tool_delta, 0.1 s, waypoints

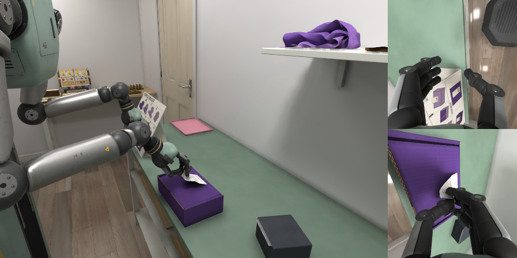R -41 450 749, 57 76 32, 65 -65 38, 0, tips 0 -6 144, 23 -2 144, 0 7 147, -23 -2 144. L -259 437 1034, 27 96 7, -93 28 -23, 46, tips 0 33 144, 23 -31 147, 0 -31 147, -23 -31 147. Base. Camera 591, 0 36 93, 100 1 0

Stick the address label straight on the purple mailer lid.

R499489502502500500500t500508496i500501500m500486494r500501500 L500500500500500500502t500501501i500500500m500501500r500500500 B500500500
